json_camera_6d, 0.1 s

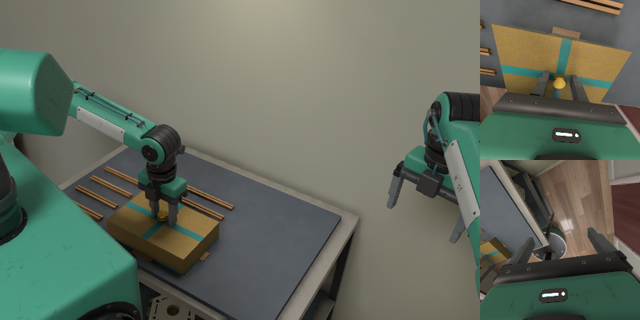R 327 103 823, -5 82 58, 72 43 -55, 110. L -186 136 1128, -6 82 58, 85 34 -40, 44. Base. Camera 858, 5 -81 -58
{"right": {"position": [0.327, 0.103, 0.823], "rotation": [0.696, -0.385, 0.607, 0.716, 0.433, -0.547], "gripper": 0.110}, "left": {"position": [-0.186, 0.136, 1.128], "rotation": [0.517, -0.471, 0.715, 0.854, 0.338, -0.395], "gripper": 0.044}, "base": [0.000, 0.000, 0.000]}

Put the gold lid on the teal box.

{"right": {"position": [0.327, 0.102, 0.823], "rotation": [0.696, -0.385, 0.607, 0.716, 0.434, -0.546], "gripper": 0.110}, "left": {"position": [-0.187, 0.135, 1.128], "rotation": [0.517, -0.471, 0.715, 0.854, 0.338, -0.395], "gripper": 0.044}, "base": [0.000, 0.000, 0.000]}
